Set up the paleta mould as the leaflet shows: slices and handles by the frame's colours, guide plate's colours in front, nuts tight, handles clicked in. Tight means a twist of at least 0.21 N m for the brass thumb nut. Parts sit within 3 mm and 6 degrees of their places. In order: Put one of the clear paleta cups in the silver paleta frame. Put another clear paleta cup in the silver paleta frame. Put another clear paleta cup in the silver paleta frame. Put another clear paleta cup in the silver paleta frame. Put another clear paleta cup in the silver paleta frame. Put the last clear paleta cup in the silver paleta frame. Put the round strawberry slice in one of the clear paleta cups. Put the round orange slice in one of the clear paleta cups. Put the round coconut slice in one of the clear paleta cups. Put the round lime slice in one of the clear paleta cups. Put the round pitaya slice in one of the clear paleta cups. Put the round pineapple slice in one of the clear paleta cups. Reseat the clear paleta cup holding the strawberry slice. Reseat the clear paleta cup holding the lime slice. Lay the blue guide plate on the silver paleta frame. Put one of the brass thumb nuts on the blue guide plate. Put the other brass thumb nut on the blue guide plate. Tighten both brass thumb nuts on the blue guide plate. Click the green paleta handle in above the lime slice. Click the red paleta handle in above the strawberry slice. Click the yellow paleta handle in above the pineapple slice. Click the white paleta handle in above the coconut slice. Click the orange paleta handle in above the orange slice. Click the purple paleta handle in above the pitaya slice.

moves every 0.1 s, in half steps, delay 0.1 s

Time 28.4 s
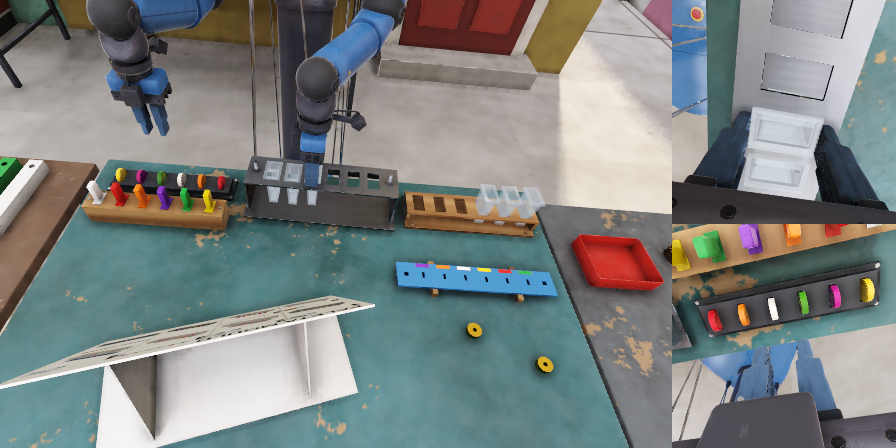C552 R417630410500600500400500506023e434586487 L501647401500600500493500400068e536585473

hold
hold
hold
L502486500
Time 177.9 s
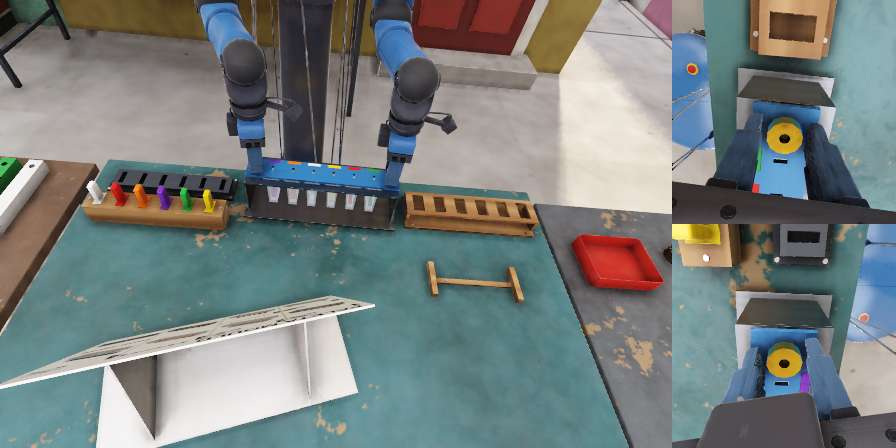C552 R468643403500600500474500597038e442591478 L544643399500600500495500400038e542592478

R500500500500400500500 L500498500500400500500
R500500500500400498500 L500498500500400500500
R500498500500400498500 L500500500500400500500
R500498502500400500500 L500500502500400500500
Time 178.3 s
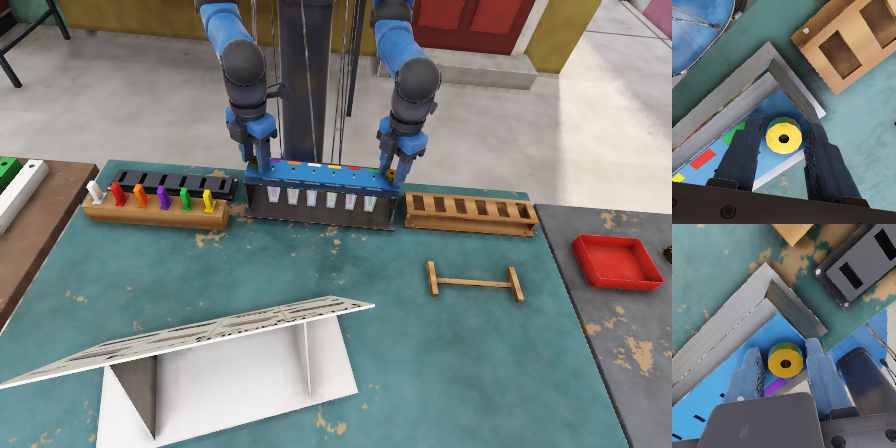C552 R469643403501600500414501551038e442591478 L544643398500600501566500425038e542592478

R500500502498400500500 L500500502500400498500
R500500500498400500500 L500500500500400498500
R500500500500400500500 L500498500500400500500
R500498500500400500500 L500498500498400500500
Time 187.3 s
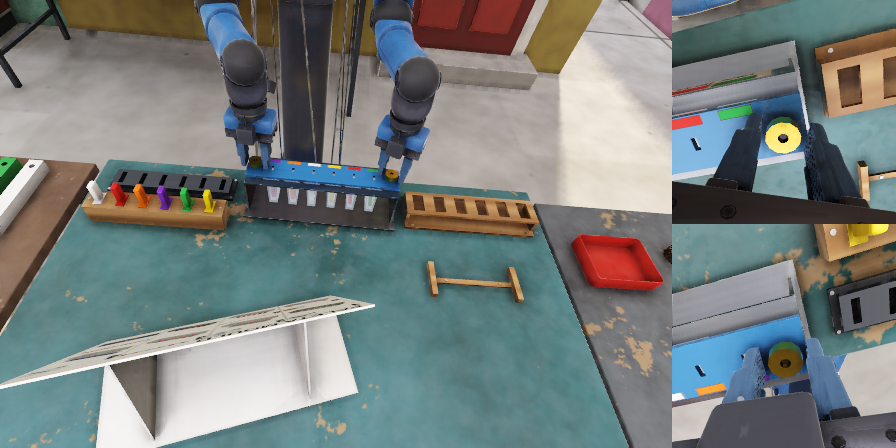C552 R469643403500600500400500495038e442591478 L544642399500600500597500474038e542592478

R500500502500400500500 L500500502500400500500
R500500502500400500500 L500498502500400500500
R500500500500400500500 L500498500500400500500
R500498500498400500500 L500500500500400500500
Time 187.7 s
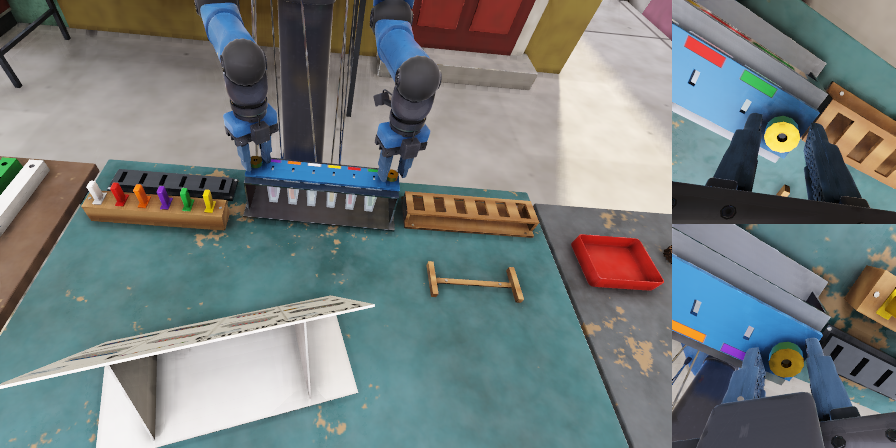C552 R469643403500600500425500434038e442591478 L545642399500600500592500540038e542592478

R500498500498400498500 L500500500500400500500
R500500500500400500500 L500500500500400500500
R500500500500400500500 L498500500500400498500
R500500500500400500500 L498500500500400498500
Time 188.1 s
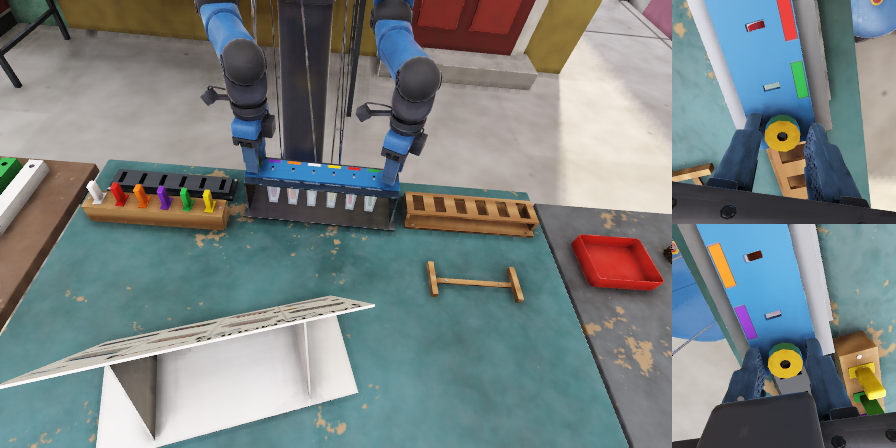C552 R469643403500600500493500400038e442591478 L545643399500600501538499593038e542592478

R498500500500400500500 L500498500498400500500
R500500500500400500500 L502498500498400500500
R500498502498400500500 L500500502500400500500
R500498502498400500500 L500500500500400500500
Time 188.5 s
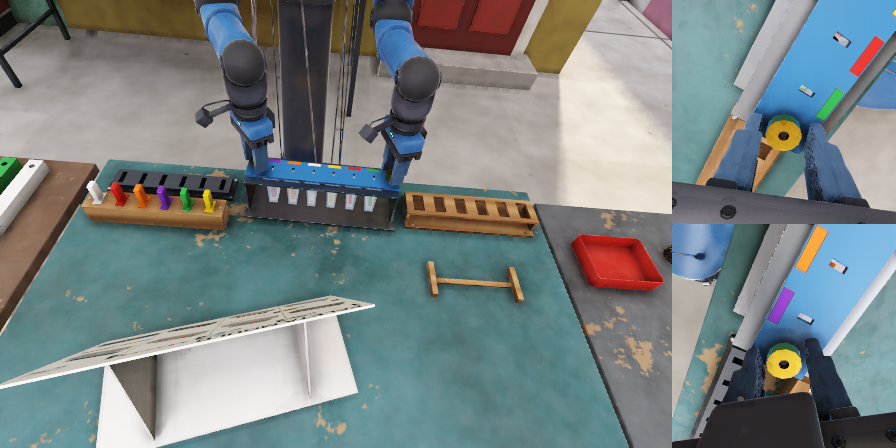C552 R469643403500600500572500430038e442591478 L544643399500600500453500588038e542592478

R500500500500410500500 L500500500500410500500
R500500498500426500500 L500500500500424500500
R500500500500450500500 L500500500500448500500
R500500500500478500500
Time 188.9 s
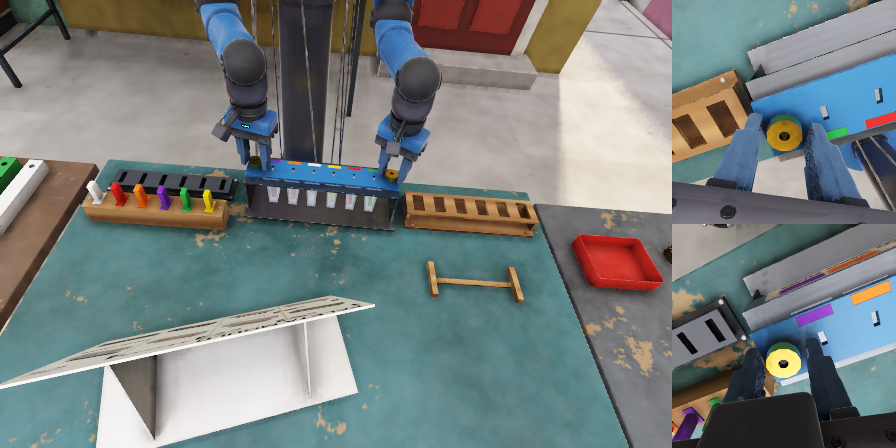C552 R469643403500600500597500476038e442591478 L544643399500600501414500552038e542592478

L500498500500496500500
hold
R500498502500500500475 L498500502500500498475
L498500502
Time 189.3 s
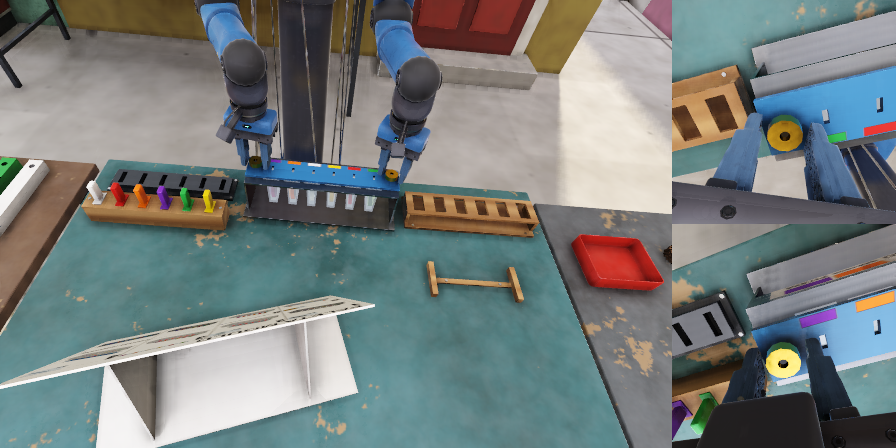C552 R469643403500600500598500482038e442591478 L544643399500600500412500547038e542592478

hold
hold
hold
R502500500500500498500
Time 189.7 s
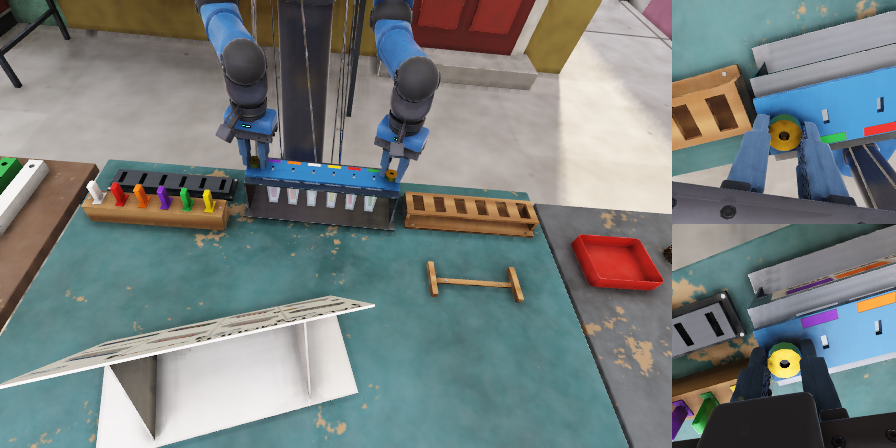C552 R468643404500600500598501482028e442591478 L544643399501600500412501547026e542592478

hold
hold
R502500500500514498500 L500500500500516502500
R502500500500540498500 L500500500500540502500
R502500500500566500500 L500500500500564502500
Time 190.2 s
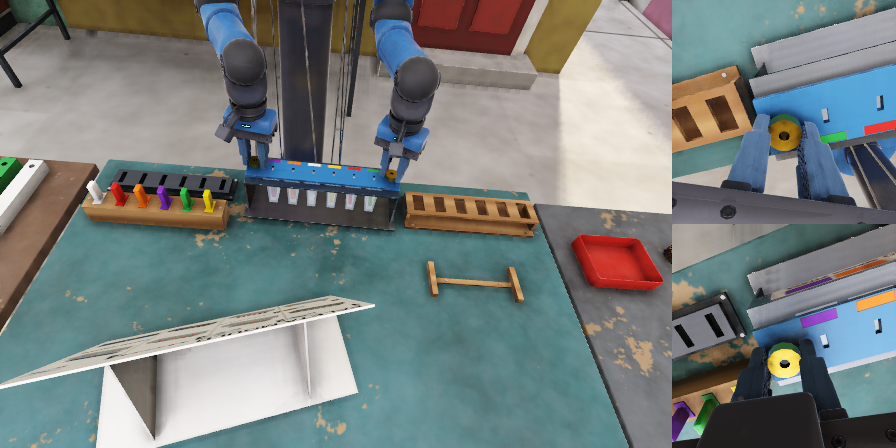C552 R468643404500600500597500477028e442591478 L544643399501600500414500552026e542592478

R502500500500586500500 L500500500500586502500
R502500500500596500500 L500498500500596502500
R502500500500598500500 L498498500500600502500
R500500500500600500500 L498498502502600500500
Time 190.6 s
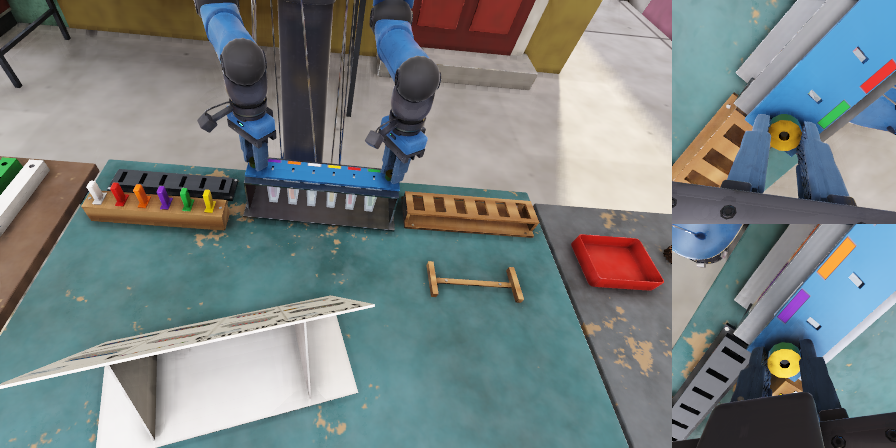C552 R468643403500600500559500419028e442591479 L545643399501600500468500595026e542592478

R500500500500600500500 L498498502502600500500
R500500500500600500500 L498498502502600502500
R500500500500600500500 L498498502502600502500
R500500500500600500500 L498498502502600500500
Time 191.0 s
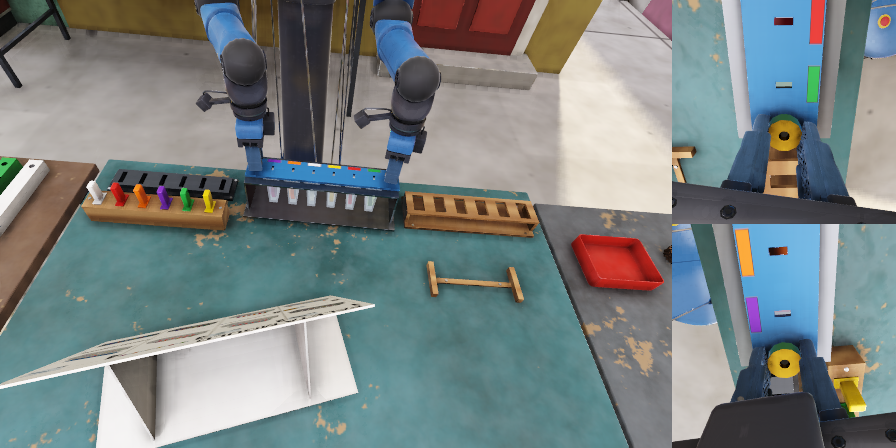C552 R468643403500600500486500401028e442591479 L545643398500600500543500590026e542592478

R500500502502600500500 L499498504502600500500
R500500502502600500500 L499498504502600500500
R500500502500600500500 L499498504502602500500
R500498502500602500500 L501498504502602500500
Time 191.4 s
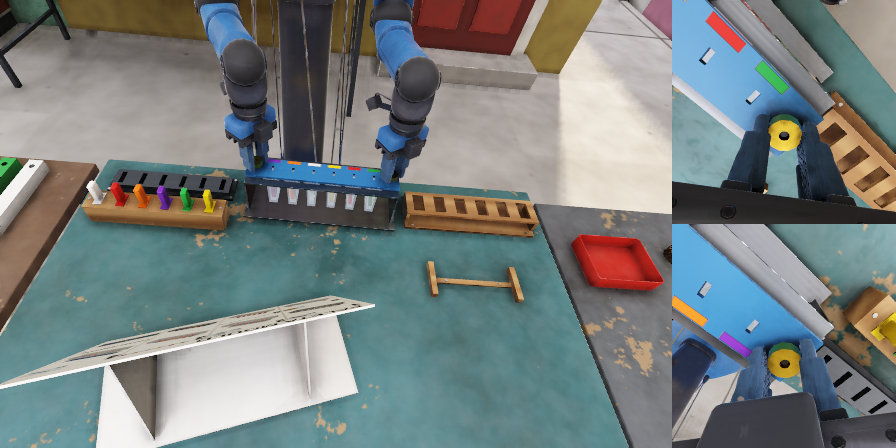C552 R468643403500600500427500431028e442591478 L544643398500600499590500543026e542592478

R500498502500600500500 L501498504502600500500
R500498502500600500500 L501498504502600500500
R502498502500600500500 L501498506502600500500
R502498502500600500500 L501498506502600500500
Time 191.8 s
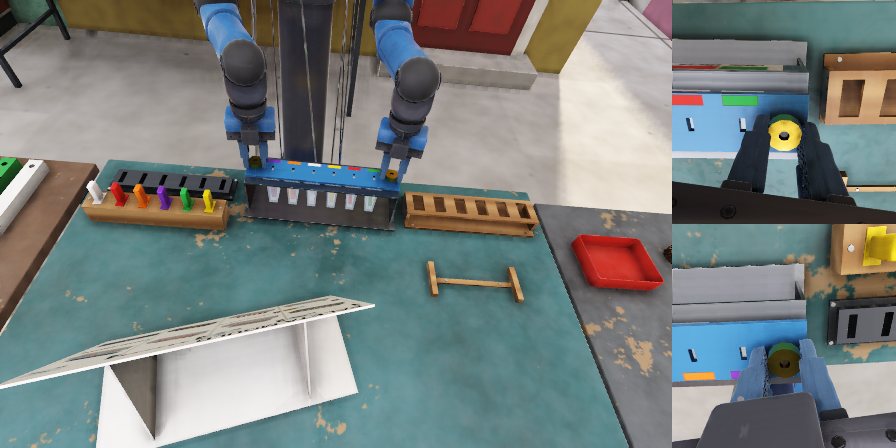C552 R468643403500600500400500502028e442591478 L544643398500600500594500467026e542592478

R502498502500600500500 L503498504502600500500
R502498502500600500500 L503498504502600498500
R502498502500600500500 L503498504502600498500
R502498502500600500500 L503498504502600500500
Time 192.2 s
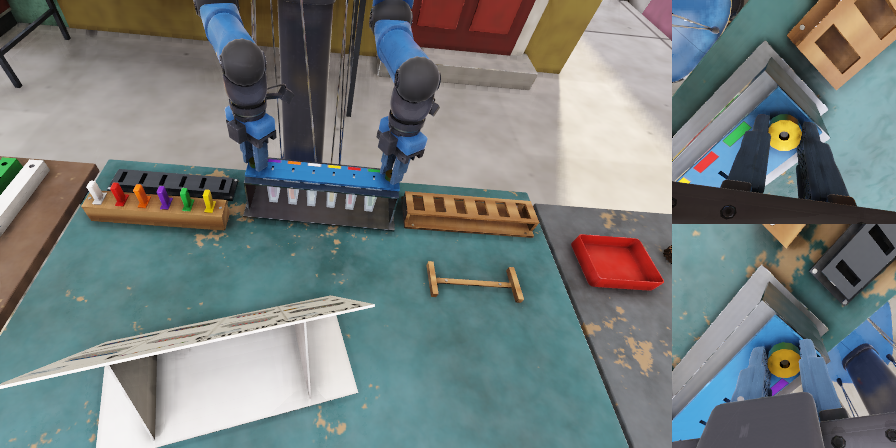C552 R468643403500600500437500578028e442591479 L544643398500600500536500407026e542592478

R502498502500600500500 L503498504500600500500
R502498502500600500500 L503498504500600500500
R502498502500600500500 L504498501502600500500
R502498502500600500500 L504498501502600500500
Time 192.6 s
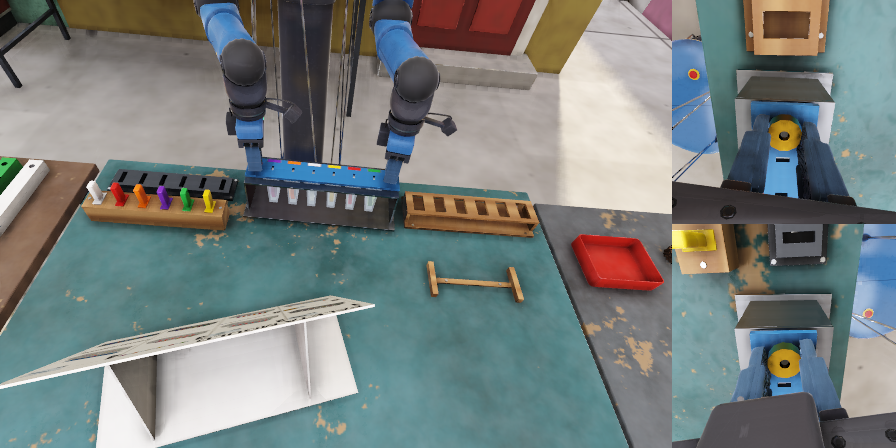C552 R468643403500600500509500600028e442591479 L544643399500600500460500408026e542592478

R504498501502600500500 L504498501500600500500
R504498501502592498500 L504498501500590500500
R504498499500576498500 L502498500500574500500
R502498500500550500500 L502498500500550500500
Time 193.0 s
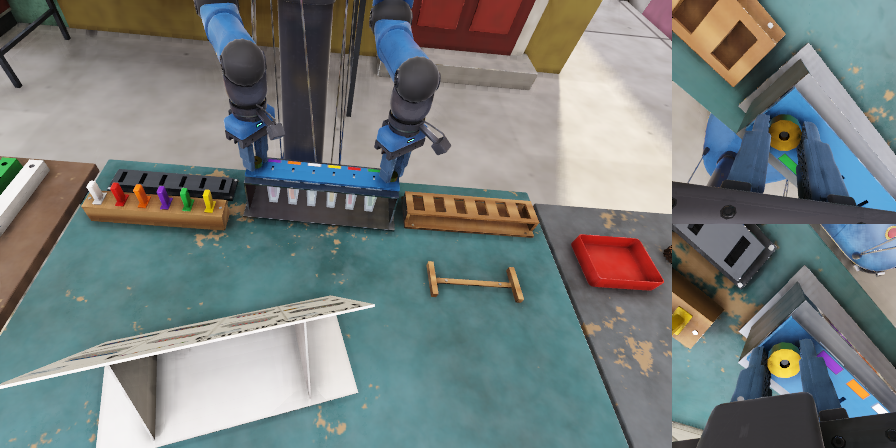C552 R468643403500600500572500569028e442591479 L544643399500600500410500456026e542592478

R502498500500522500500 L502498500500522500500
L502498500500506500500
hold
hold
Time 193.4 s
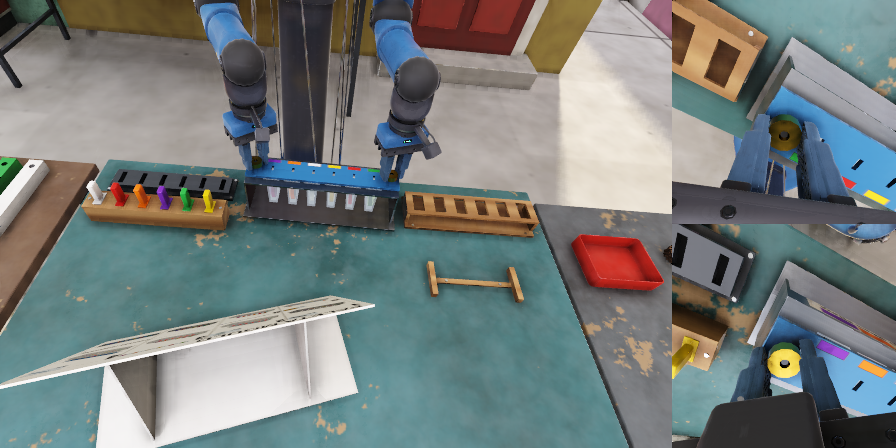C552 R468643403500600500583500556028e442591479 L544643399500600500404500472026e542592478

R502498500500500500510 L502498500500500500512
hold
hold
hold
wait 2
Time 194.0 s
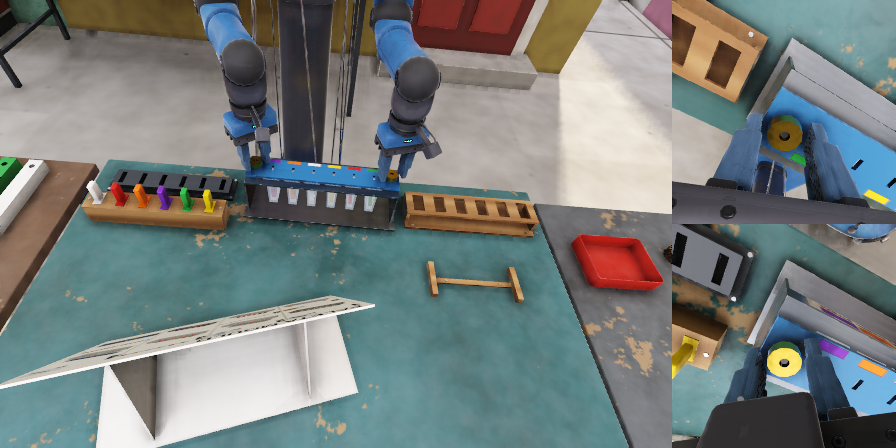C552 R468643403500600500583500556038e442591478 L544643399500600500404500472038e542592478

R500500502500486500500 L500498502500484500500
R500500502500460500500 L498498502500460500500
R500500500500434500500 L498500500500436500500
R500500500500414500500 L500500500500414500500
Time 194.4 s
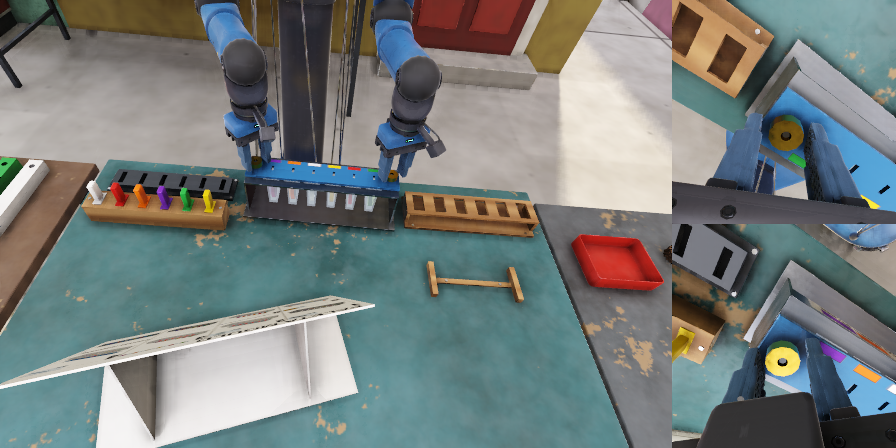C552 R469643403500600500569500572038e442591478 L544642399500600500412500452038e542592478

R500498500500404500500 L500500500500404500500
R500498500500400498500 L500500500500400500500
R500500500500400498500 L500500500500400500500
R498500500500400500500 L500498500500400498500
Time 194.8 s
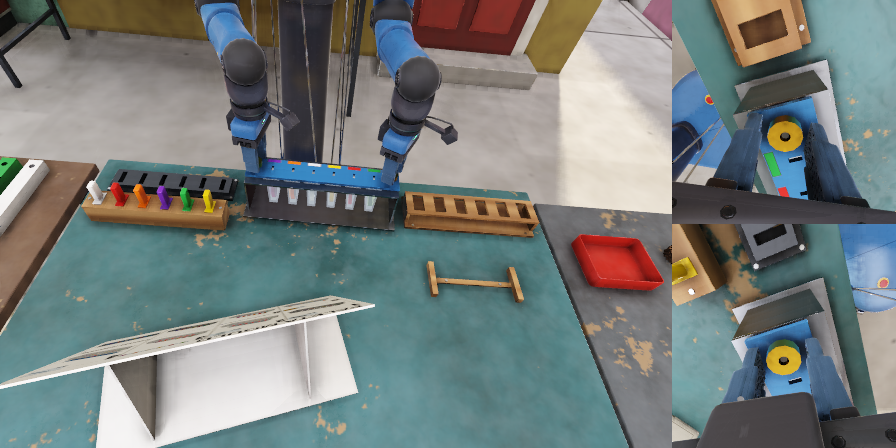C552 R469643403501600500502500600038e442591478 L544643399500600500467500405038e542592478

R498500502498400500500 L500498500500400498500
R500500500498400500500 L500500500500400500500
R500500500500400500500 L500500502500400500500
R500498500500400500500 L500498502500400500500
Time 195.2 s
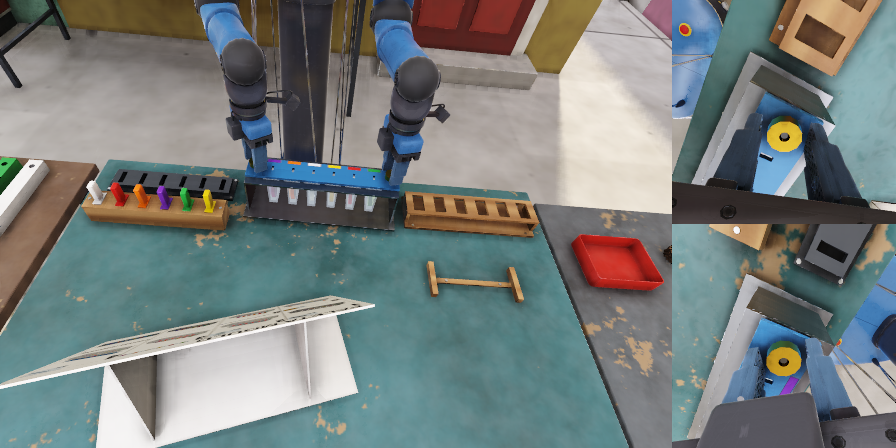C552 R469643403500600500432500573038e442591479 L544643399500600500542500409038e542592478

R500498500500400500500 L500500500500400500500
R500500500500400500500 L500500500500400500500
R500500500500400500500 L500500500500400500500
R500500500500400500500 L500498500500400500500
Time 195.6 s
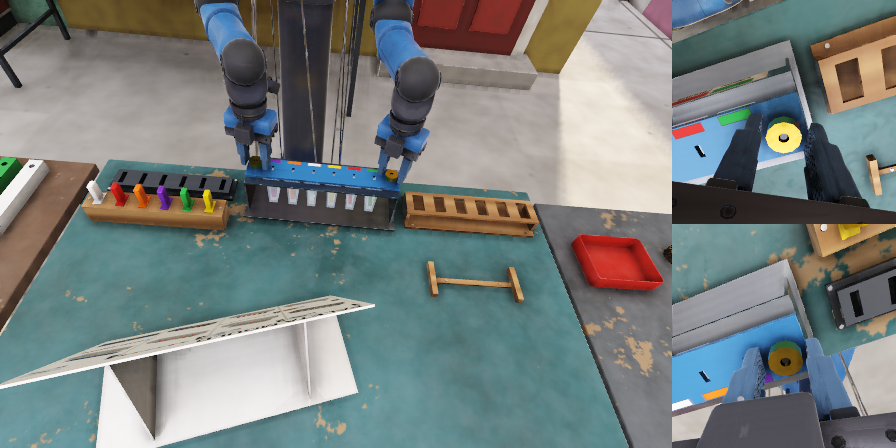C552 R469643403500600500401500514038e442591478 L544643399500600501590500456038e542592478

R500500500500400500500 L500498500500400500500
R500498502500400500500 L500500500500400498500
R500498502498400500500 L500500500500400498500
R500500500498400500500 L500500500498400500500
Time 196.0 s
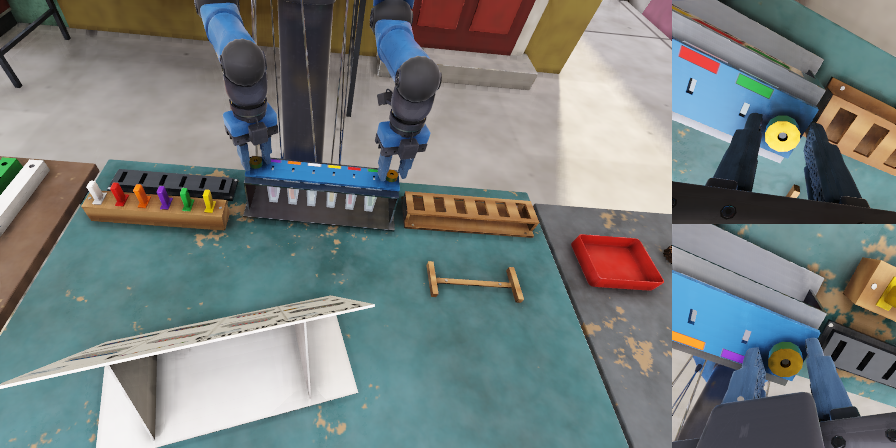C552 R469643403500600500425500434038e442591479 L544643399501600501592499540038e542592478

R500500500500400500500 L500498502498400500500
R500500500500400500500 L500500502500400500500
R500500500500400500500 L500500500500400500500
R500500500500400500500 L500500500500400500500
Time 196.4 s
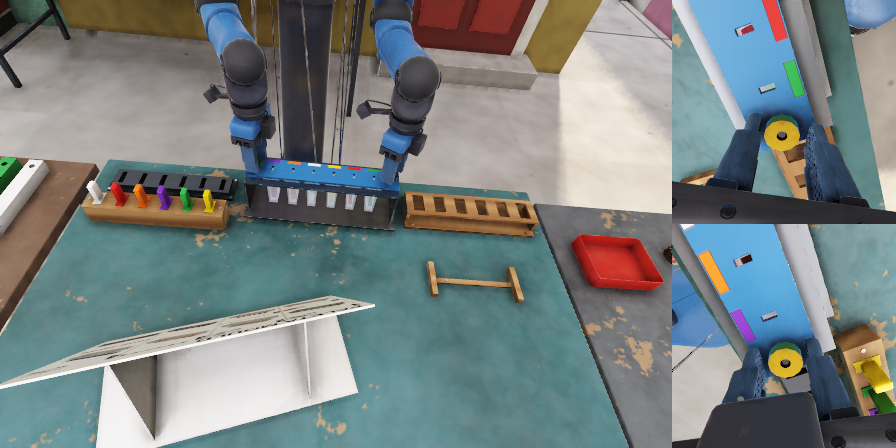C552 R469643403500600500493500400038e442591478 L544643399500600500538499593038e542592478

R500498500500400500500 L500498500500400500500
R500498500500400500500 L500498500500400500500
R500500500500400500500 L500500500498400498500
R500500502500400498500 L500500500500400498500
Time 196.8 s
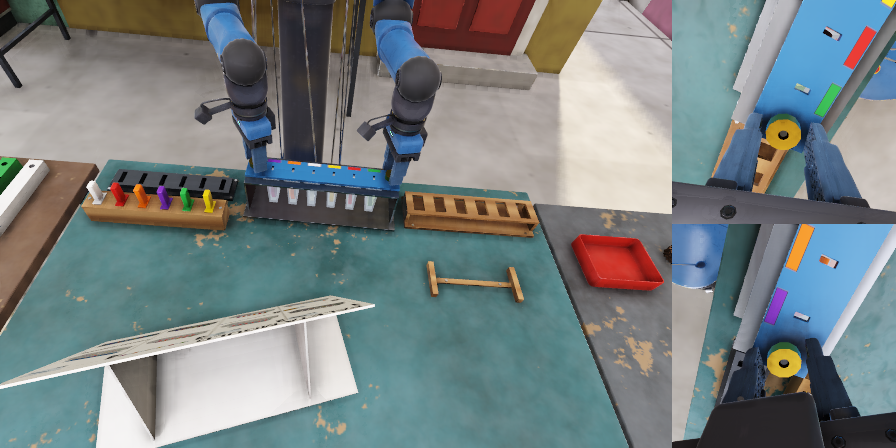C552 R469643403500600500565500424038e442591478 L545642399500600500462500592038e542592478

R500500502500410498500 L498500500500410500500
R498500500498426500500 L500500500498426500500
R500500500498450500500 L500500502500450500500
R500498500500478500500 L500498502500478500500
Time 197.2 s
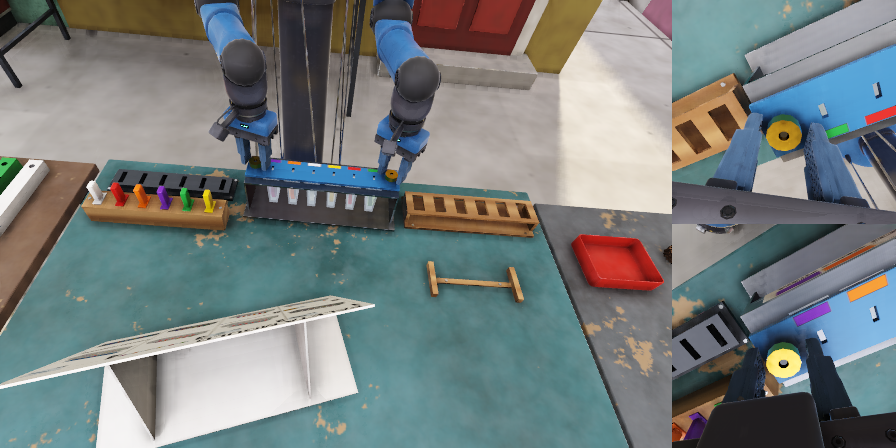C552 R468643403500600500596500472038e442591478 L544643399500600500417500556038e542592478

R500498500 L500498500
L500500500500500500500
R500500500500500500475 L500500500500500500475
hold
hold
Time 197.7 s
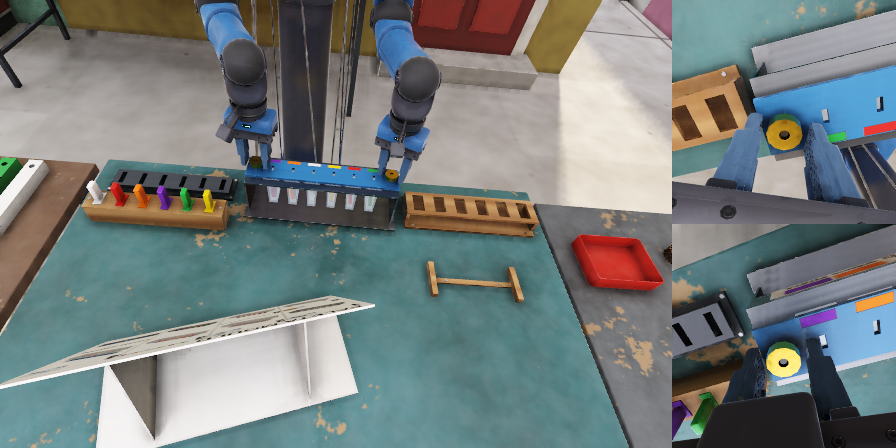C552 R469643403500600500598500482038e442591478 L544643399500600500412500547038e542592478

hold
hold
hold
hold
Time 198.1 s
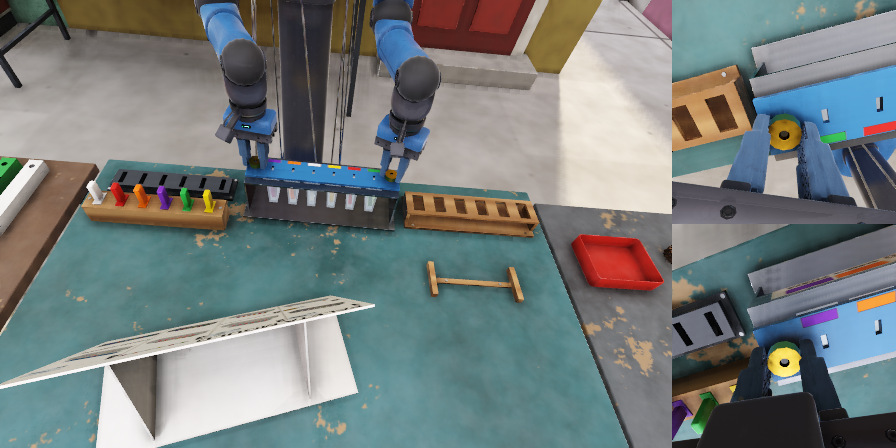C552 R468643403500600500598500482028e442591478 L544642399500600500412500548026e542592478

hold
R502500502500516500500 L500500500500514500500
R502500502500540500500 L500500500500538500500
R502500502500566500500 L500500500500564500500
R502500502500588500500 L500500500500584500500
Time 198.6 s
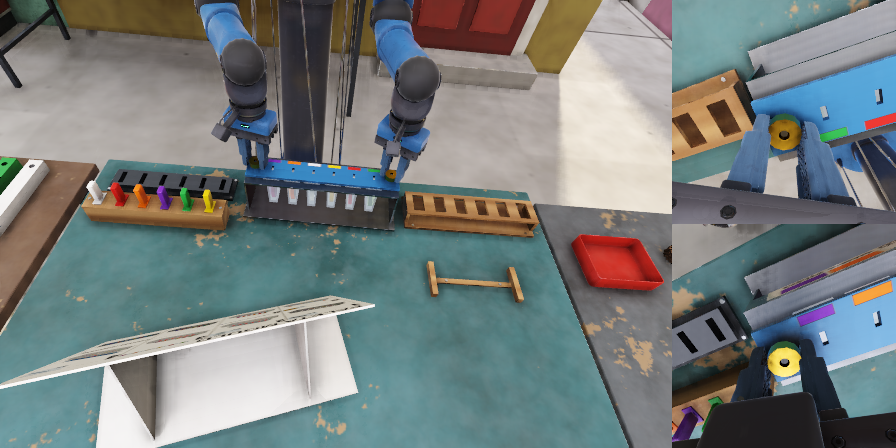C552 R468643403500600500595500468028e442591478 L544643399500600500419500559026e542592478

R502500502500600500500 L500500500500594500500
R502500502500604500500 L498500500500598500500
R502500502500604500500 L498500502502600500500
R502498502502602498500 L498500502502600500500
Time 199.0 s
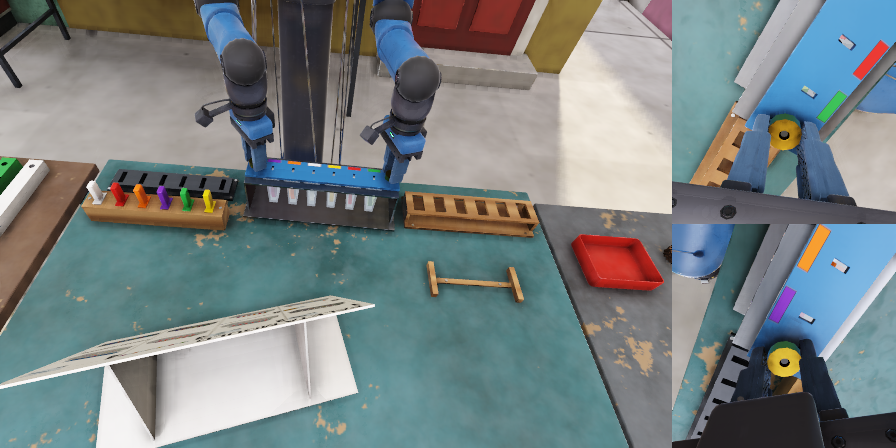C552 R468643403500600500541500409028e442591479 L545643398501600500485500599026e542592478

R502498502502602498500 L498500502502598502500
R502498502500604500500 L498498502502598502500
R502498502500604500500 L498498502502598502500
R502498502500602500500 L499498504502598500500
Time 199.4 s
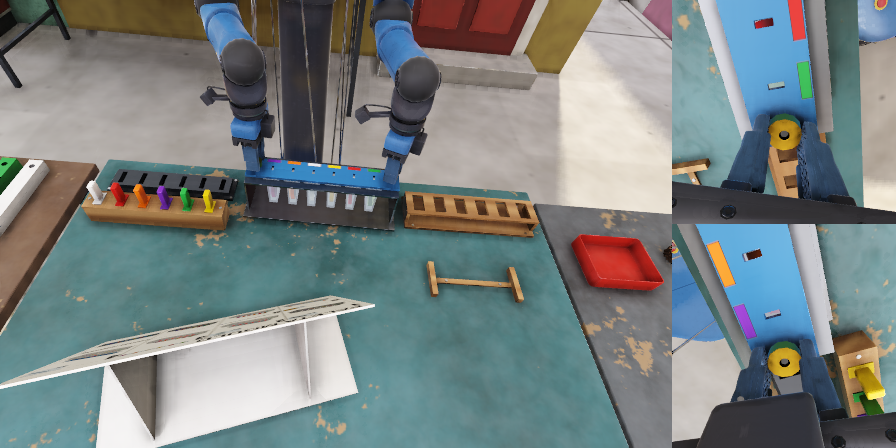C552 R468643403500600500464500407028e442591479 L545643398501600500558500582026e542592478

R502498502500602500500 L499498504502598500500
R502498502500604498500 L499498504502598500500
R502498502500604498500 L499498504502600500500
R502498502502604500500 L501498504502600500500
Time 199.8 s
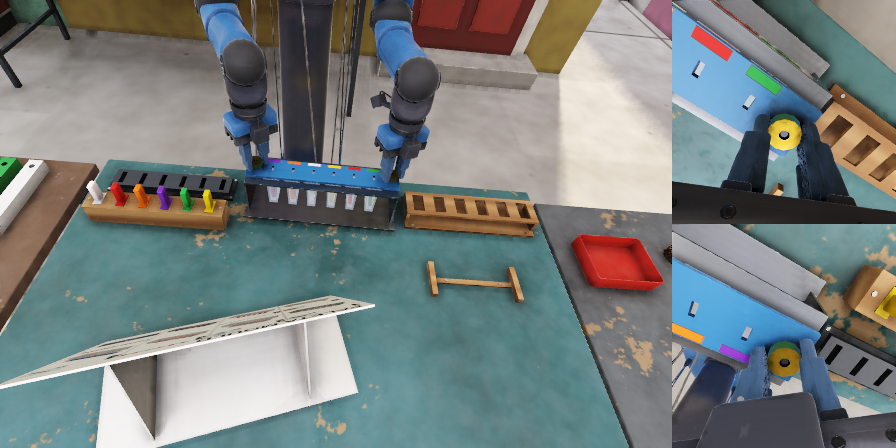C552 R468643403500600500409500460028e442591479 L544643398501600500598500520026e542592478

R502498502502602500500 L501498504502598500500
R502498502500602500500 L501498504502598500500
R502498502500604500500 L501498504502598500500
R502498502500604500500 L503498504502598500500
